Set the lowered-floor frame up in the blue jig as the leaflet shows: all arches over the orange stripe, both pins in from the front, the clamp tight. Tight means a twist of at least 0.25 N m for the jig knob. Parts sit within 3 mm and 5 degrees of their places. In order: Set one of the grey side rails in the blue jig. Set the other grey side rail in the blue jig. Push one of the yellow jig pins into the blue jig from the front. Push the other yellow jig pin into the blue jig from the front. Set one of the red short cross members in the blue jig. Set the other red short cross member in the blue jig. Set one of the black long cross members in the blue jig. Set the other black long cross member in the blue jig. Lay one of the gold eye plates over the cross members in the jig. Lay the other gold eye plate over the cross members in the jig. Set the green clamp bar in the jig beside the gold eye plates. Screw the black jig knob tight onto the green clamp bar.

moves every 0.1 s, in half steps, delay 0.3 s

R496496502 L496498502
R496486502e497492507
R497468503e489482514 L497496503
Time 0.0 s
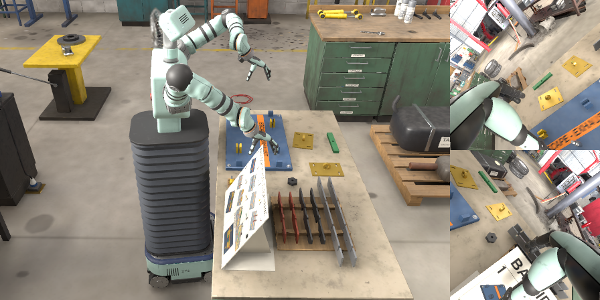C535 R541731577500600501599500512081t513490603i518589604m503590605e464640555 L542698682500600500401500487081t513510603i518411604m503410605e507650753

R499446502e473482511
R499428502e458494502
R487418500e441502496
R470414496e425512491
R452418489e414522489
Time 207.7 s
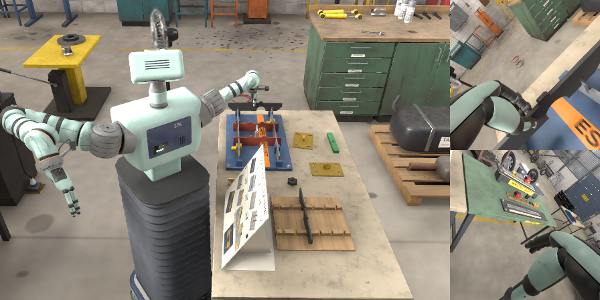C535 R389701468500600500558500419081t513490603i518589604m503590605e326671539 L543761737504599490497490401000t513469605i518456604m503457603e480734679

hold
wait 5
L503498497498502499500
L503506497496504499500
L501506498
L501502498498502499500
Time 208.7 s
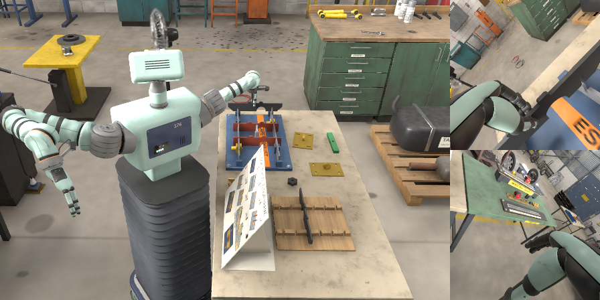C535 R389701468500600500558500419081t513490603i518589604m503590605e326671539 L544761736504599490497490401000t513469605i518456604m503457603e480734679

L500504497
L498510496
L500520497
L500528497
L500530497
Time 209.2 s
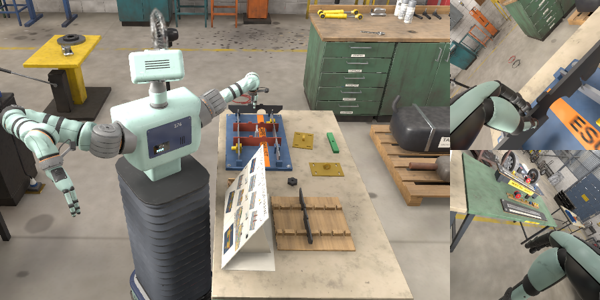C535 R389701468500600500558500419081t513490603i518589604m503590605e326671539 L544765736504599487495487401000t513469605i518456604m503457603e480735679

L500530497
L500526497
L500520497
L500508497
hold
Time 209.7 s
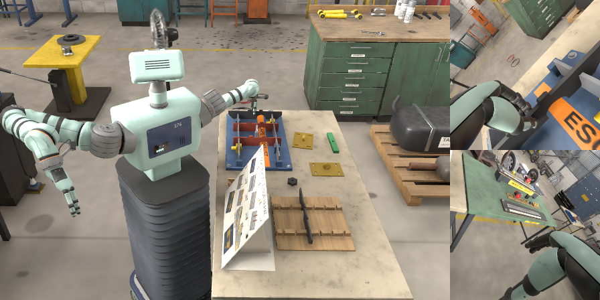C535 R389701468500600500558500419081t513490603i518589604m503590605e326671539 L544775736504599487495487401000t513469605i518457604m503457603e480739676

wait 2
L500498497t500496499i499502499m500500501
Lt500498500i500501500
L500496497t500501500i501500500m500500499
L501494498i501500500m500500499
L501478498t500501499i500499499m500499499
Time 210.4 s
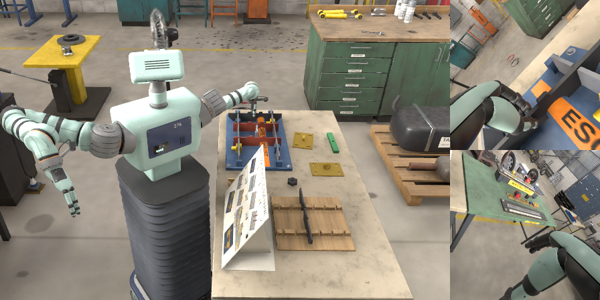C535 R389701468500600500558500419081t513490603i518589604m503590605e326671539 L544777736504599487495488401002t513470605i518456604m503456604e480740676

L501456496t500502500i499498500m500498500
L507438485500502500500t500506499i500494500m500494500
L515428471500506500500t500510499i500488500m500487501
L528436446500512500500i500489500
L540452422502516501500t499505500i499492501m500492502
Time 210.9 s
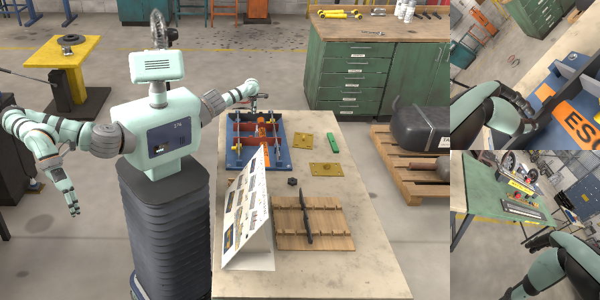C535 R389701468500600500558500419081t513490603i518589604m503590605e326671539 L544771736504599487495488401006t513472605i518453605m503454603e480738677

L547468410502520501500
L550478407500522503500e519512495
L549484404499522502500m501499500
L551488402500522500500
L549490404500522500500
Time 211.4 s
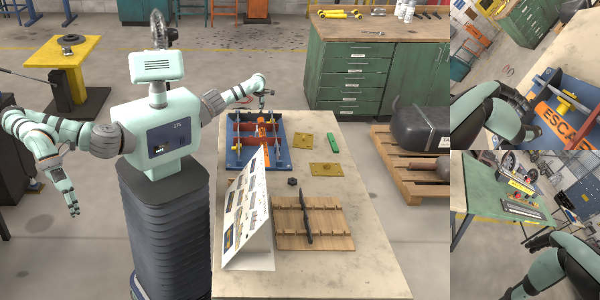C535 R389701468500600500558500419081t513490603i518589604m503590605e326671539 L552758720503599489483490402028t513481605i518441605m503441605e480737678

L549490404500520500500
L551490402500522500500e544502500
L551490402500522500500e551502497
L551490402500522500500e555496498
L551490402500522500500e558490498
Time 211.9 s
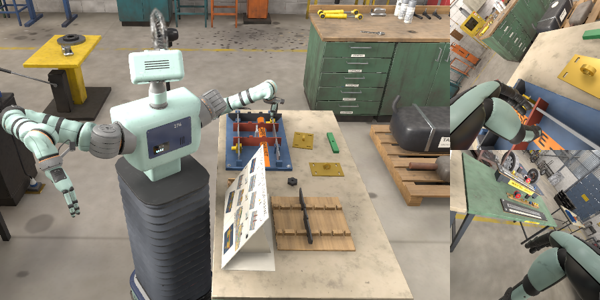C535 R389701468500600500558500419081t513490603i518589604m503590605e326671539 L565755694500600490464491407029t512482605i518441606m504440605e488739677

L549490404500522500500e562488496
L547488404500520500500e563488495
L545490403500520500500e567470500
L544490401501522498500e567458503
L538492399501524498500e567466493
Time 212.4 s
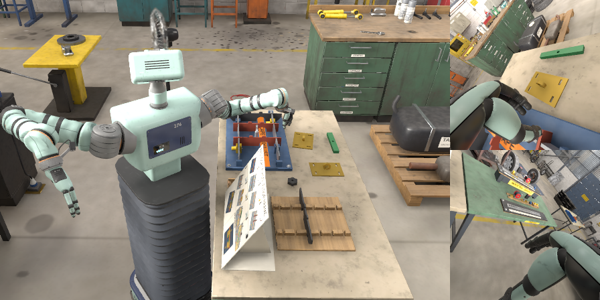C535 R389701468500600500558500419081t513490603i518589604m503590605e326671539 L579753667498600492445492417029t512482605i518441606m504440605e503737677

L532494397500524500500e568480480
L523496395500524500500e565484473
L516498394498524499500e561486469
L509500394498524499500e559488465
L501500393500524497500e558490460
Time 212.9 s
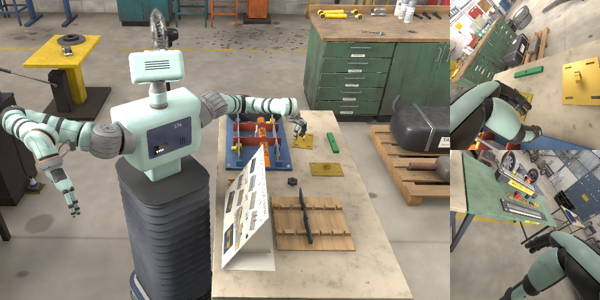C535 R389701468500600500558500419081t513490603i518589604m503590605e326671539 L590752637497600495427494431029t512482605i518441606m504440605e522729675

L494502393500524497500e557488458
L490504392500524500500e558486454
L489504393500524500500e556490447
L489504393498524499500e552498439
L490506392498524499500e548506434
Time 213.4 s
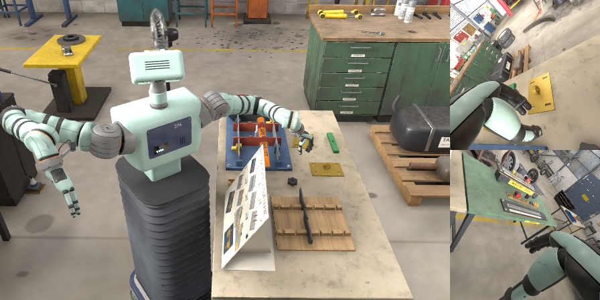C535 R389701468500600500558500419081t513490603i518589604m503590605e326671539 L591753608497600497414496449029t512482605i518441606m504440605e539724665

L489506393498524499500e542516426
L487504392497526500500e534526420
L487504392497526500500e526534413
L489506393498524499500e520538411
L489506393498524499500e512540409
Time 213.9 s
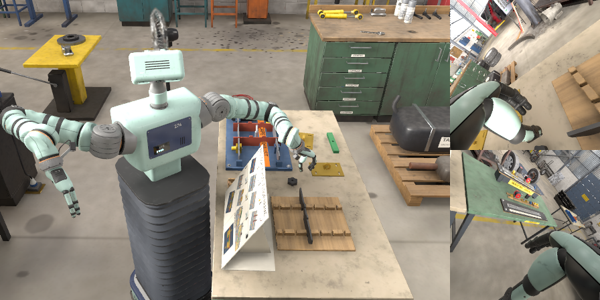C535 R389701468500600500558500419081t513490603i518589604m503590605e326671539 L588755582498600500406498467029t512482605i518441606m504440605e554723647

L487510392498524499500
L486516396498524499500
L487526417498520499500
L491536441497516497500
L494540469
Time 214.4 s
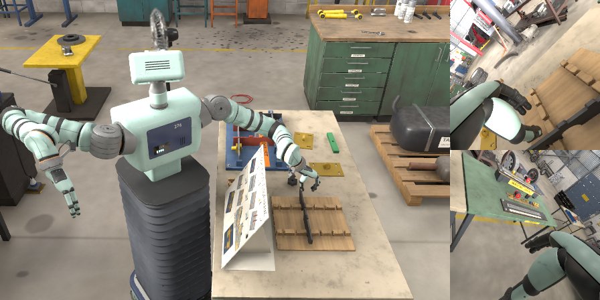C535 R389701468500600500558500419081t513490603i518589604m503590605e326671539 L585758550499600501400499492029t512482605i518441606m504440605e559732622

L496538492
L499522502
L500506503
hold
hold
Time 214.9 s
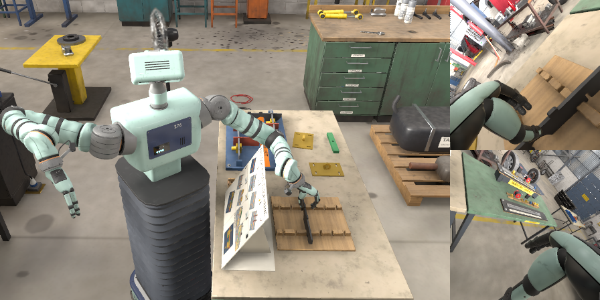C535 R389701468500600500558500419081t513490603i518589604m503590605e326671539 L584768539500600501400500501029t512482605i518441606m504440605e557739612

hold
hold
L497498503
L498498506
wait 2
L500512503
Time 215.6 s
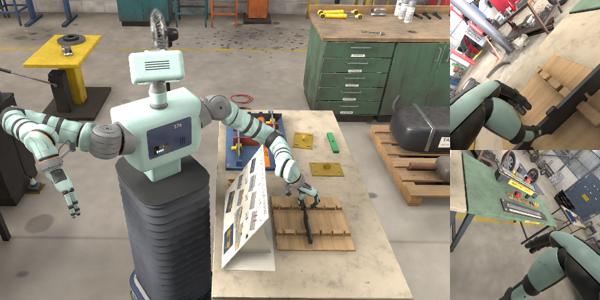C535 R389701468500600500558500419081t513490603i518589604m503590605e326671539 L584769539500600500400500501029t512482605i518441606m504440605e556739613

L500526503
L500534503500502500500
L500536503
L502530501
L502522501
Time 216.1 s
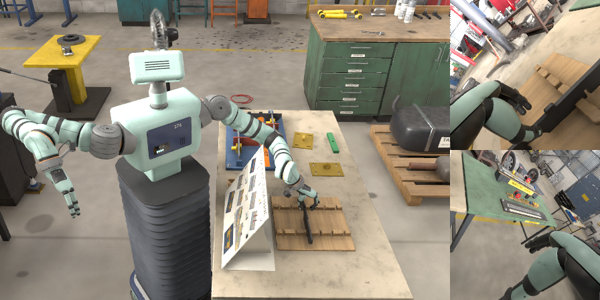C535 R389701468500600500558500419081t513490603i518589604m503590605e326671539 L584772539500600500400500501029t512482605i518441606m504440605e556740614

L499510502
hold
L499498502
hold
Lt500492500i500506500m500506500
